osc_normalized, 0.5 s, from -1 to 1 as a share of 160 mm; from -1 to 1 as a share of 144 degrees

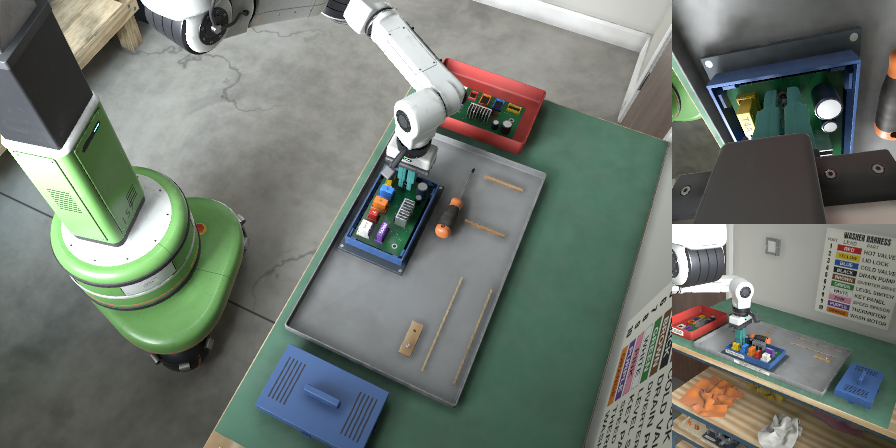R 728 42 48, 0 0 -100, 98 -21 0, 8. Base. Camera 770 -750 1187, -13 49 -86, 97 24 -1

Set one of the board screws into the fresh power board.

[0.002, 0.000, 0.003, 0.000, 0.000, 0.000, 1.00, 0.000, 0.000, 0.000]
